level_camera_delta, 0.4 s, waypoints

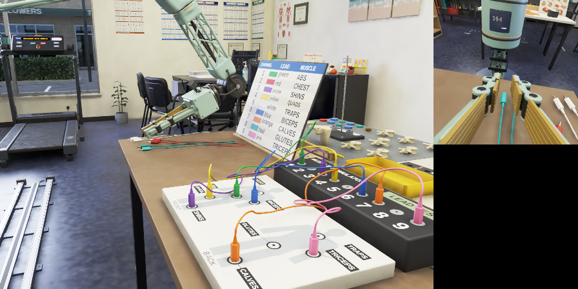R -227 267 1216, -83 42 -37, -40 1 92, 24. Base. Camera 1117, 0 25 97, 100 0 0

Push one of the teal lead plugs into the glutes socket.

R500506502501502501500 B500500500
